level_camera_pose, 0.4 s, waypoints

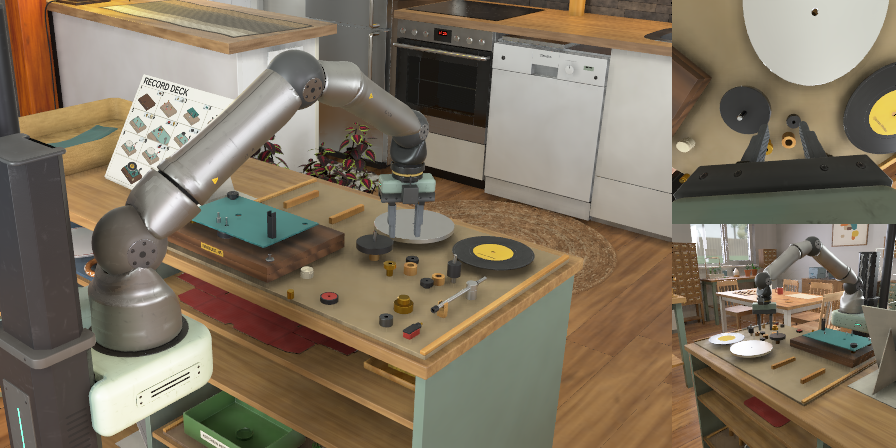R 151 701 1657, -1 100 0, 99 1 12, 43. Base. Camera 784, 0 38 92, 100 -1 0
R538675664499600500599501512043 B500500500

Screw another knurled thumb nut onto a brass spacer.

R542681662500600500598500520043 B500501500
